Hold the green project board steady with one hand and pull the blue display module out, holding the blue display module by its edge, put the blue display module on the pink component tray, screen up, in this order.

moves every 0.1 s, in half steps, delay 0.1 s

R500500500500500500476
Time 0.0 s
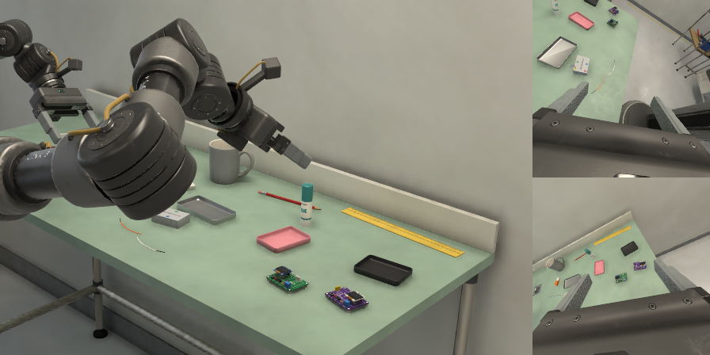C521 R508608559555560559563516424110e466578459 L403644664555559442440480423110e303614691

R500506500
R500516500
R503536500
R506556500
R510582498499500502500
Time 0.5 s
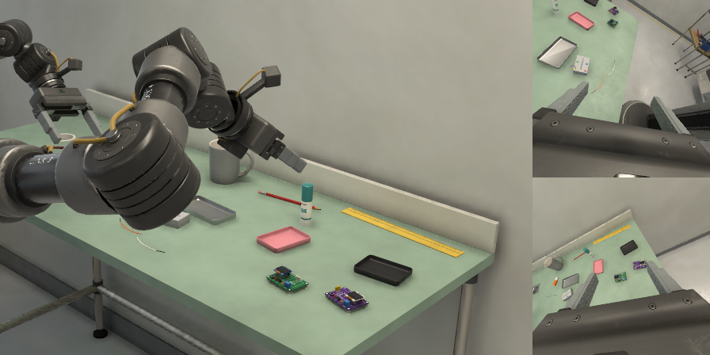C521 R508612559555560559563516424086e468581459 L403644664555559442440480423110e303614691

R510602501e512560495
R510612503496500502500
R508616506493500502500
R504610520490500505500
R503606534486498507500
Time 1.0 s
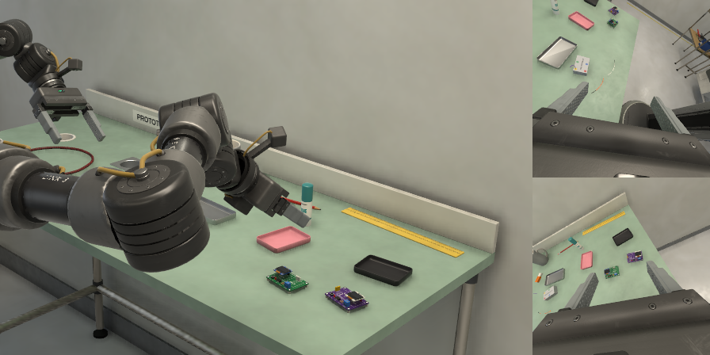C521 R511638560554562557563515424086e471594459 L403644663555559442440480423110e303614691

R501588543484498510500
R498564546484500510500e561610591
R495544543484500510500e551590598
R492536546482500509500e545552596
R492538546482498509500e535512585
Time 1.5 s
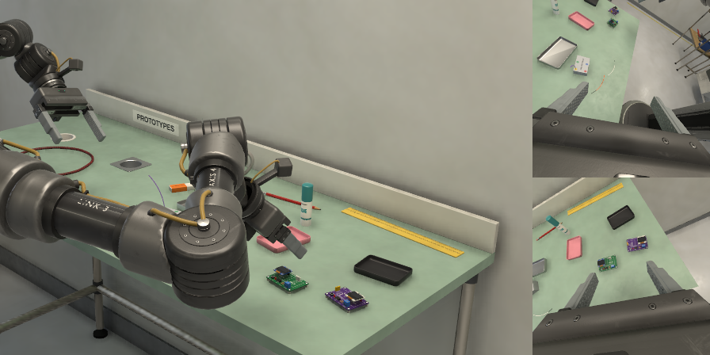C521 R511655570547573549563510423086e484615476 L403644663555559442440480423110e303614691

R494538550482498509500e531478581
R494540550481500510500e529474583
R493540552481500510500e524474589
R496554554480498512500e520478588
R500564558480498512500e517482588
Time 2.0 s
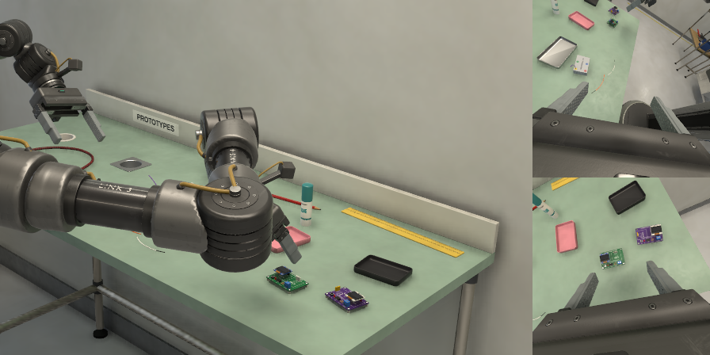C521 R509666583540584537563504423086e492614497 L403644664555559442440480423110e303614691

R505564549485500508500e509490576
R509554536490500505500e507494551
R509536521e502498525
R508524509e502498510
Re502498501
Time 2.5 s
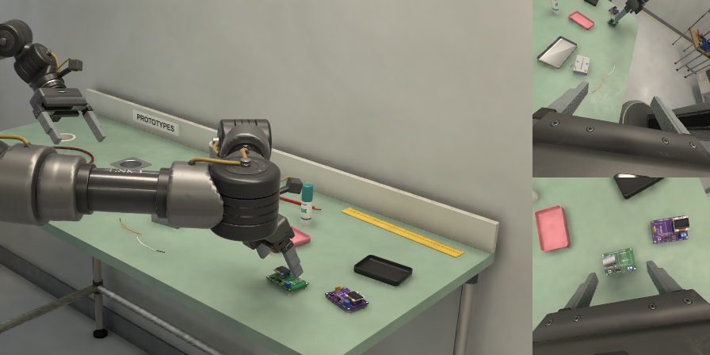C521 R511679592535589529564500423086e494611513 L403644664555559442440480423110e303614691

hold
hold
hold
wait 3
R503506505
R507512514
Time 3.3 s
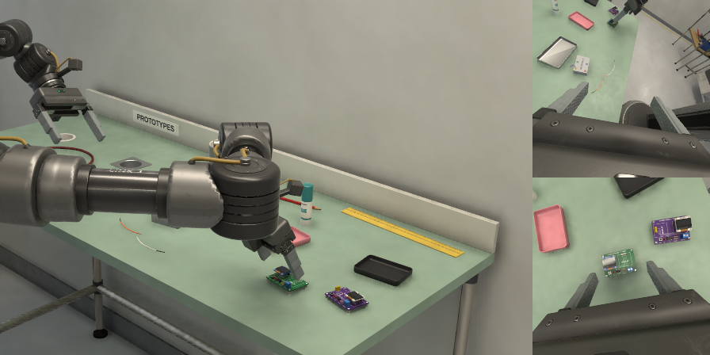C521 R511679593535589529564500423086e494611513 L403644664555559442440480423110e303614691

R513524522
R519534524
R519538521
R515534516
R509524508
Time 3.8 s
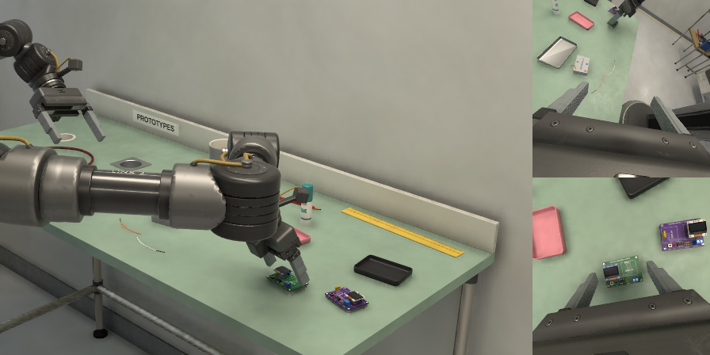C521 R515686597535589529564500423086e494614518 L403644664555559442440480423110e303614691

R505514504
hold
hold
hold
R500498500500500500460
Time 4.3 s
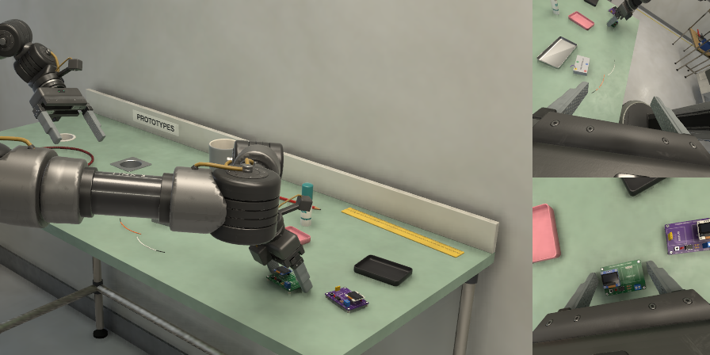C521 R516689598535589529564500423086e494616519 L403644664555559442440480423110e303614691

R500500500500500500460
R500500500500500500460
R500500500500500500460
R500500500500500500490
R500500500500500500490
R500500500500500500490
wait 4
R500494500 L508504491501498498460
R497488500500498500500 L520508480500496497460
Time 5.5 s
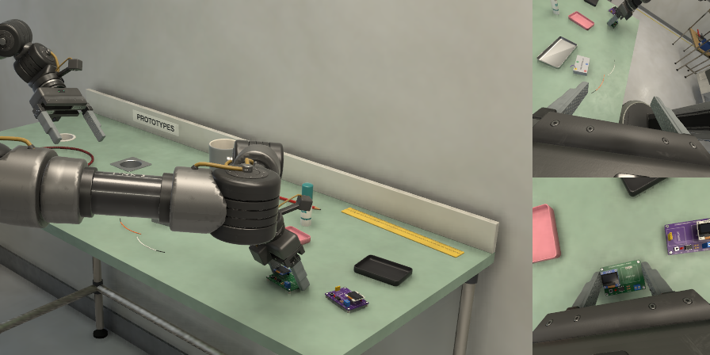C521 R516689598535589529564500423069e494616519 L403644664555559442440480423110e303614691

R489482501500494500500 L539518460502492494461
R477480502500486500500 L558524444504490493500
R464480506500478500500 L574532429503486490500
R452482507500472500500 L582534422503484490500
R443486509500466500500 L583538418505484488500
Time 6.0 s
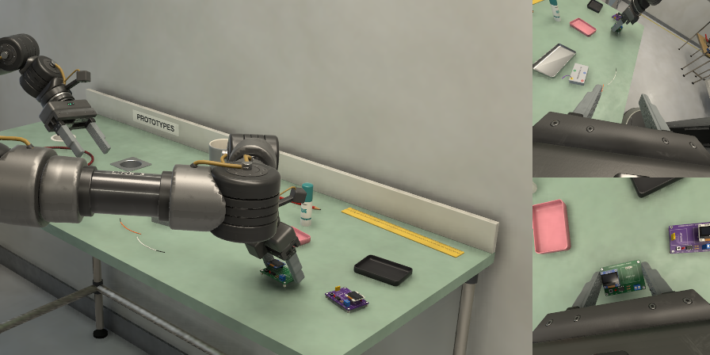C521 R512685599533589532570500429069e494614517 L414649653562558447444484418066e309621690

R438490511500462500500 L585538415505484488500
R437498512502462501500 L585538415505482488500
R438504511500462503500 L587538416505482488500
R443508509499466502500 L586538418505482488500
R452508507500472500500 L586538418505484488500
